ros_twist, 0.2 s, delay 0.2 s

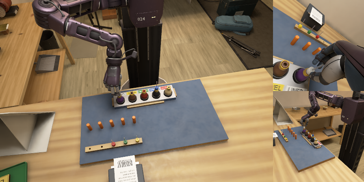R 462 -192 123, 2 -1 -100, 95 -32 2, 15, tips 13 25 105, 20 53 106, 5 53 105, -9 34 54, -18 33 49. Base. Camera 914 -144 719, -59 4 -81, 15 99 -6

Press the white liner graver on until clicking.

twist: {linear: {x: 0.000, y: 0.000, z: 0.000}, angular: {x: 0.00, y: 0.00, z: 0.00}}
gripper: {position: 0.004}
thumb: {thumb_x: -0.001, thumb_y: 0.030, thumb_z: 0.000}
index: {index_x: 0.000, index_y: -0.035, index_z: 0.000}
middle: {middle_x: 0.005, middle_y: -0.025, middle_z: 0.000}
ring: {ring_x: 0.000, ring_y: 0.000, ring_z: 0.000}
little: {little_x: 0.000, little_y: 0.000, little_z: 0.000}
cmd_vel: {linear: {x: 0.000, y: 0.000}, angular: {z: 0.00}}
